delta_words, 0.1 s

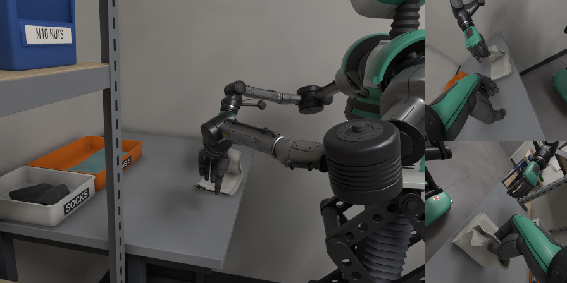R 54 369 1083, -14 99 10, -18 7 -98, 1, tips 18 33 126, 20 50 126, 4 47 125, -12 47 121, -28 90 109. L 32 369 832, -4 99 10, 0 10 -100, 41, tips 15 -19 125, 21 -75 125, 4 -75 126, -13 -75 122, -28 -77 109. Base. Camera 470, 2 29 96, 100 -5 0

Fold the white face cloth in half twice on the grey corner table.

R left 5 down 12 near 22 tipaway 4 tipright 1 close 1t498518494i500489496m500498499r500500500l500500500 L right 0 open 1t500501499i500500500m501500499l500500500 B500500500
